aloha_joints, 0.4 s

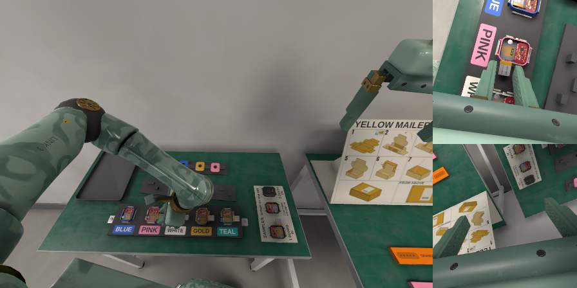R joints 129 48 -95 111 -107 124 -159, 410 -212 399, 0 0 -100, 0 100 0, 110. L joints 87 25 -126 115 113 -113 59, 297 229 32, -15 57 -81, 97 24 -1, 25. Torso joints 329. Base. Camera 147 17 584, 66 15 -74, 22 -98 0
[1.514, 0.438, -2.193, 2.013, 1.972, -1.978, 1.028, 0.22, 2.244, 0.837, -1.654, 1.933, -1.867, 2.166, -2.777, 1.00, 0.329, 0.000, 0.000, 0.000]

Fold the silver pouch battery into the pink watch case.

[1.511, 0.478, -2.174, 2.042, 1.932, -1.957, 1.007, 0.12, 2.245, 0.836, -1.654, 1.933, -1.867, 2.166, -2.776, 1.00, 0.329, 0.000, 0.000, 0.000]
